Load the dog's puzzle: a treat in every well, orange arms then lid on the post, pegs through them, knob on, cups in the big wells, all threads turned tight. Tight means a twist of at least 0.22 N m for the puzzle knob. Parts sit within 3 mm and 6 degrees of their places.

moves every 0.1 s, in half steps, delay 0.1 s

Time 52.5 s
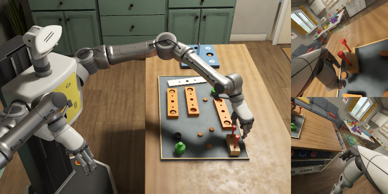C539 R442710429500600500578500437104t509490633i525612635m507613635r489613631e382659368 L605748496502600497453504588027t514479634i516419636m507453580r489457571e523676569

L497502500t500498500i500503500
L499512498500498500500t501494500i500507500
L497522500498498501500t501491500i500510500
L498524501t502489500i501511500
L500520503t502490500i501507500
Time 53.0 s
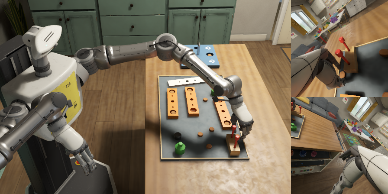C539 R442710429500600500578500437104t509490633i525612635m507613635r489613631e382659368 L605752496502600497453504588014t515471634i516428636m507453580r489457571e524678568

L498510501t501496500i501507500
Lt500500499i500503499
Lt500497498i501508497m500500499r500500499
L497500502t500492497i501511496m500500496r500500497
L494474509500498500500t501490498i502511497
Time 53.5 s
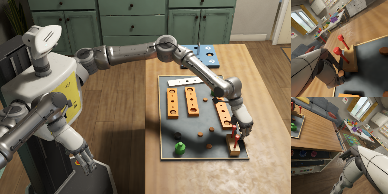C539 R442710429500600500578500437104t509490633i525612635m507613635r489613631e382659368 L605752496502600497453504588010t515469633i517433635m507452577r489457569e524679568

L492446520t501489497i501510497r500500497e492462516
L489430550500494500500t501489497m500500497r500500497
L483436579500492500500t501489497m500500497r500500497
L481458600500492500500t501490497m500500497r500499497
L480480610500492500500t501490497m500500497r500499497
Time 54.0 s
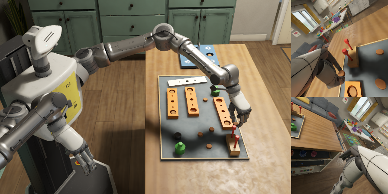C539 R441710429500600500578500437104t509490633i525612635m507613635r489613631e382659368 L602739510503600497448504585009t516468633i517433635m507452573r489456565e519667583

L480494613501492502500t501490497m500500497r500499497e474484580
L478500614500492503500t501489498m500500497r500499497e470488578
L479500611498492501500t501489498m500500497
L478502614500492500500t501489498m500499497r500499498
L479508611501492502500t501489497r500499499
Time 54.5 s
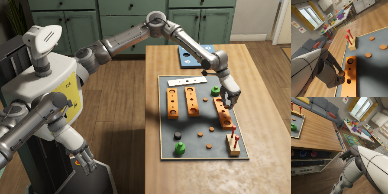C539 R442710429500600500578500437104t509490633i525612635m507613635r489613631e382659368 L597740539503600496442505581009t516468634i517433635m507452569r489455561e510664605

L480514606501492502500t501490497r500499499
L484526580501494502500t501490497e478506538
L490532551500496500500t501490497
L494524522t501490497
Lt501490497
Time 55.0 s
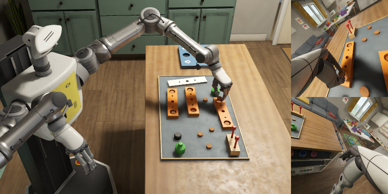C539 R442710429500600500578500437104t509490633i525612635m507613635r489613631e382659368 L594746557503600497438504578010t516468634i517433635m507451568r489454560e505666615

L497498500501500502500t501490497
Lt500490497
Lt500490497
Lt500492498i501507498
L500500497t500497500i500502500
L503502498502500499500t500501500i500499500
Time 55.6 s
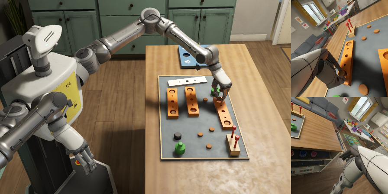C539 R442710429500600500578500437104t509490633i525612635m507613635r489613631e382659368 L594746557502600497438504578010t516468633i517433635m507451568r489454560e505666615

L502502499
Lt500501500
Lt500501500i500499500
Lt500503500i500497500
Lt499507500i500491500m500501503r500501503
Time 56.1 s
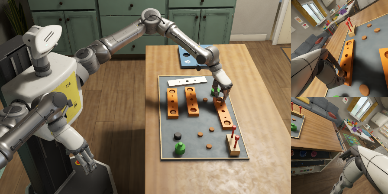C539 R442710430500600500578500437104t509490633i525612635m507613635r489613631e382659368 L595747557502600498438503579013t515470634i517431635m507451568r489454560e505666614

L496492498t499509500i500489500r500502506
L493472487m500502508r500502508
L489452474500498500500m499501508r500502507
L476454443500494500500t500501500m499501508r500501505
L467470416500490500500m499500505e503460470
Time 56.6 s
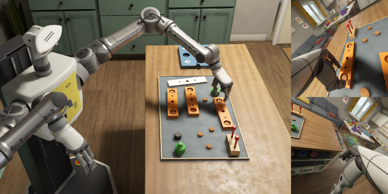C539 R442710430500600500578500437104t509490633i525612635m507613635r489613631e382659368 L594741553502600498437503578027t514479634i517420635m507453577r489457569e504663614

L461488398499490498500r500500502e513458453
L461500395499490498500e516472454
L459508394500490500500e521492458
L458512397500490500500
L459516399499490498500
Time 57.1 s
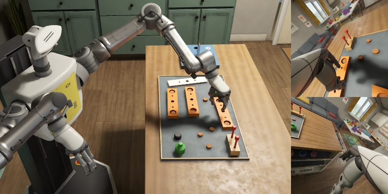C539 R442710429500600500578500437104t509490633i525612635m507613635r489613631e382659368 L584740528502600498431503572027t514479634i517419635m506454580r489457571e508656604

L462522402497490500500
L471532422497492500500
L480538448497494500500
L488526477
L495510493
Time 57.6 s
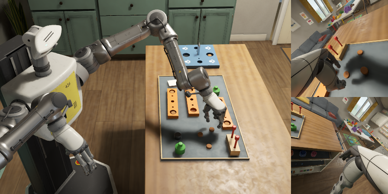C539 R442710429500600500578500437104t509490633i525612635m507613635r489613631e382659368 L577748508503600498426503567027t514479634i517419635m506454580r489457571e514662596

L498498501
L498498501500500500500
hold
hold
hold
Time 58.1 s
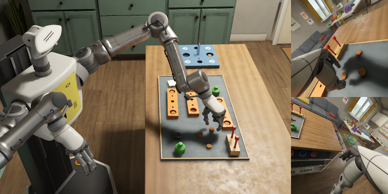C539 R442710429500600500578500437104t509490633i525612635m507613635r489613631e382659368 L577748508503600498426504567027t514479634i517419635m506454580r489457571e514663596

hold
hold
L498498504
hold
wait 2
L497510500t500499500i499501500
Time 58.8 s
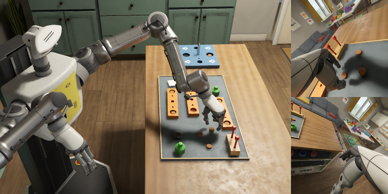C539 R442710429500600500578500437104t509490633i525612635m507613635r489613631e382659368 L577748508503600498426504567027t514479634i517419635m506454580r489457571e514663596

L498522501t501496500i500505500
L498524501t501492500i500508500
L498516501t502490501i500511500
L498508501t501490501i500512500
Lt502491500i500505500
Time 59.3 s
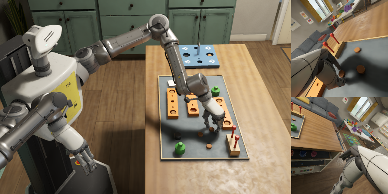C539 R442710429500600500578500437104t509490633i525612635m507613635r489613631e382659368 L577752508503600498426503567014t515472635i516430636m506454580r489457571e515666596

Lt501495500i500505500
L500500500t500497499
L500480503500496500500t501494498i501508498m500500499r500500499e497484495
L500456507500490500500t501489497i502511497m500500497r500500497e490470500
L505432524499482498500t501487497i502513496e482464513
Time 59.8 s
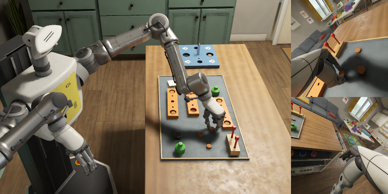C539 R442710429500600500578500437104t509490633i525612635m507613635r489613631e382659368 L578749509502600498424503564009t515469634i517433636m506453579r489457570e514663596

L511426543500474500500t501487497i502511496m500500496r500500497
L518438563500468500500t501487496i501512496m500500497r500500497
L524458574500468500500t501487496m500500497r500500497
L524478579502470499500t501487497m500500497r500500497
L522488568503476500500t501487497m500500497r500499497
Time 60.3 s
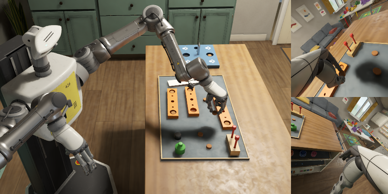C539 R442710429500600500578500437104t509490633i525612635m507613635r489613631e382659368 L582736524503600498410504543009t515468634i517434635m507453574r489457566e508658605

L511494543501484502500t501487497m500500497r500499497
L503496515500494500500t501487497m500500497r500499497
Lt501487497m500500497r500499497
Lt501487497m500500497
Lt501487497m500499498r500499499
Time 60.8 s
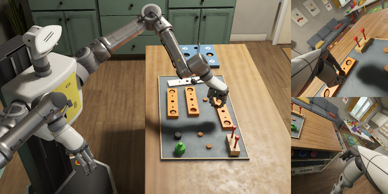C539 R442710429500600500578500437104t509490633i525612635m507613635r489613631e382659368 L584735529503600499407504537009t515468635i517434635m507453569r489455561e506658607

Lt501487497m500499498r500498499
Lt501487497m500499499 B500500505
Lt501487496 B500500518
Lt501487496 B500500537
Lt501487496 B500501553
Lt501488497 B500501562
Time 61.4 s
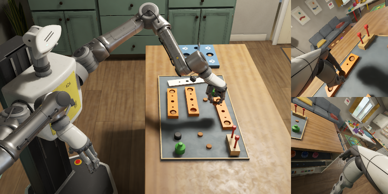C539 R448710433500600500582500443104t509490633i525612635m507613635r489613631e396659369 L583735543503600499405503530009t515468634i517434635m507452568r489453560e498658618

Lt501488497 B501501563
Lt501488497 B501500556
Lt501488497 B500500542
Lt501488497 B500500523
Lt501488497
